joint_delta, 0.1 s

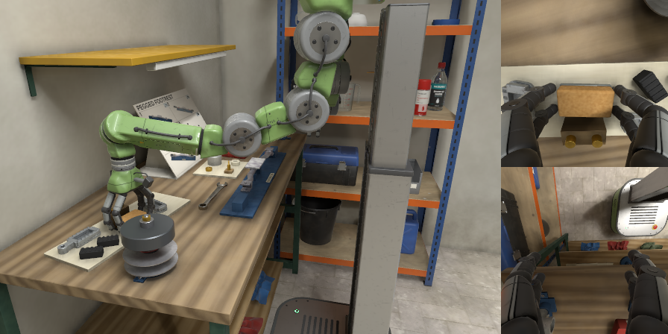R joints 80 -43 85 67 125 142 -45, 137 -518 83, 0 0 -100, 0 100 0, 126, tips 18 -74 147, 18 74 147, -18 74 147, -18 -74 147. L joints 16 9 47 44 136 125 15, 555 336 28, 0 0 -100, 25 97 0, 86, tips 18 52 146, 18 -51 146, -18 -50 146, -18 52 146. Torso joints 754. Base. Camera 12 1120 505, 24 -91 -35, -97 -25 -1

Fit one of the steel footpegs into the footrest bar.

Ri500500500m500500500 L500500502500499502498501t500500501i500499500m500499500r500499500 B500500500
